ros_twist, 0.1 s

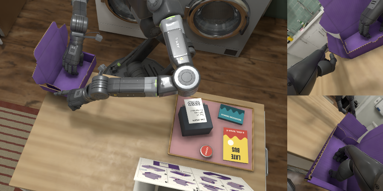R 373 132 837, -2 -1 -100, 71 70 -2, 36, tips 15 22 124, 21 73 125, 4 72 125, -12 75 122, -28 77 109. L 427 354 902, 0 0 -100, -84 55 0, 0, tips 31 -83 88, 27 -151 87, 5 -40 64, -10 -37 58, -21 -38 54. Base. Camera 463 942 1988, -24 -42 -87, -91 41 5

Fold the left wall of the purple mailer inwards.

right_twist: {linear: {x: 0.000, y: 0.000, z: 0.000}, angular: {x: 0.00, y: 0.00, z: 0.00}}
right_gripper: {position: 0.041}
right_thumb: {thumb_x: 0.000, thumb_y: 0.000, thumb_z: 0.000}
right_index: {index_x: 0.000, index_y: 0.000, index_z: 0.000}
right_middle: {middle_x: 0.005, middle_y: 0.009, middle_z: 0.000}
right_ring: {ring_x: 0.000, ring_y: 0.000, ring_z: 0.000}
right_little: {little_x: 0.000, little_y: 0.000, little_z: 0.000}
left_twist: {linear: {x: -0.052, y: -0.084, z: 0.047}, angular: {x: 0.13, y: 0.16, z: 0.05}}
left_gripper: {position: 0.000}
left_thumb: {thumb_x: 0.000, thumb_y: 0.000, thumb_z: 0.000}
left_index: {index_x: 0.004, index_y: 0.026, index_z: 0.034}
left_middle: {middle_x: 0.000, middle_y: 0.000, middle_z: 0.000}
left_ring: {ring_x: 0.000, ring_y: 0.000, ring_z: 0.000}
left_little: {little_x: 0.000, little_y: 0.000, little_z: 0.000}
cmd_vel: {linear: {x: 0.000, y: 0.000}, angular: {z: 0.00}}
